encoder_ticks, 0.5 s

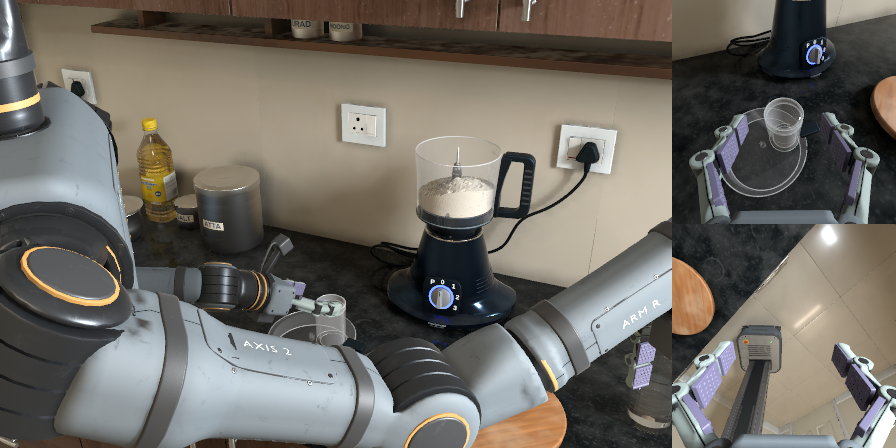R joints 57 0 59 0 -116 0, 642 -216 290, 0 0 -100, 0 -100 0, 106. L joints -38 26 125 -32 -44 65, 419 360 143, 79 36 -50, 42 -91 0, 84. Torso joints 873. Camera 149 -611 801, 27 85 -45, 95 -32 -3
2694,2048,2718,2047,733,2048,106,1611,2346,3473,1686,1544,2790,84,873

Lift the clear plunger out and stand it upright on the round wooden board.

2692,2048,2721,2047,731,2048,106,1688,2338,3390,1721,1572,2759,84,873
